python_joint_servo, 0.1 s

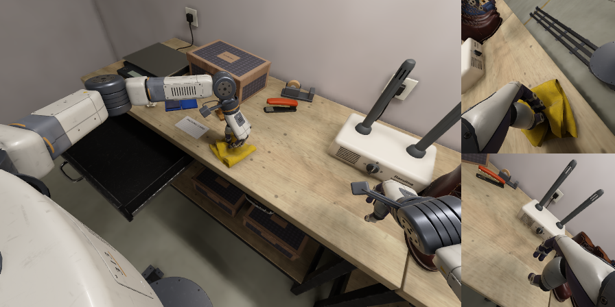R joints 117 71 -123 113 -115 48 -131, 566 -334 1032, 9 1 -100, 99 7 9, 34, tips 15 22 125, 24 71 125, 6 71 125, -10 40 66, -21 39 60. L joints 76 30 -78 76 92 -76 -46, 593 117 933, -1 27 -96, -2 96 27, 0, tips 14 -37 125, 24 -51 125, 7 -51 126, -10 -43 56, -22 -42 51. Torso joints 720. Base. Camera 166 -186 1510, 52 37 -77, 61 -79 3
right.servo_j([2.045, 1.240, -2.143, 1.967, -2.012, 0.834, -2.289])
right.gripper.move(0.034)
right.move_thumb(0.015, 0.022, 0.125)
right.move_index(0.024, 0.071, 0.125)
right.move_middle(0.006, 0.071, 0.125)
right.move_ring(-0.010, 0.040, 0.066)
right.move_little(-0.021, 0.039, 0.060)
left.servo_j([1.318, 0.519, -1.368, 1.322, 1.607, -1.325, -0.802])
left.gripper.move(0.000)
left.move_thumb(0.014, -0.037, 0.125)
left.move_index(0.024, -0.051, 0.125)
left.move_middle(0.007, -0.051, 0.126)
left.move_ring(-0.010, -0.043, 0.056)
left.move_little(-0.022, -0.042, 0.051)
torso.move(0.720)
base.move(0.000, 0.000, 0.000)

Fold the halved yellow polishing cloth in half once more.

right.servo_j([2.046, 1.240, -2.143, 1.968, -2.013, 0.835, -2.288])
right.gripper.move(0.033)
right.move_thumb(0.015, 0.023, 0.125)
right.move_ring(-0.010, 0.040, 0.065)
left.servo_j([1.294, 0.538, -1.344, 1.324, 1.632, -1.301, -0.842])
left.move_thumb(0.016, -0.051, 0.121)
left.move_index(0.022, -0.046, 0.123)
left.move_middle(0.005, -0.043, 0.123)
left.move_ring(-0.010, -0.043, 0.055)
left.move_little(-0.021, -0.041, 0.051)
